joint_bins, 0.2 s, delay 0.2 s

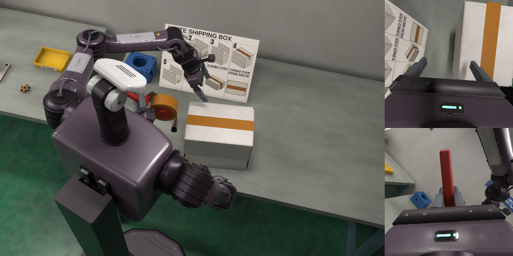R joints 27 10 -100 96 58 -5 -31, 390 206 319, 73 65 21, 29 -57 76, 22. L joints 81 28 -90 76 -58 1 -107, 609 37 255, 20 -41 -89, -89 -45 0, 109. Torso joints 931. Base. Camera -366 -473 1639, 47 27 -84, 54 -84 3

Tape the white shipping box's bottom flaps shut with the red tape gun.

128 128 128 128 128 128 128 0 128 128 128 128 128 128 128 254 128 128 128 128
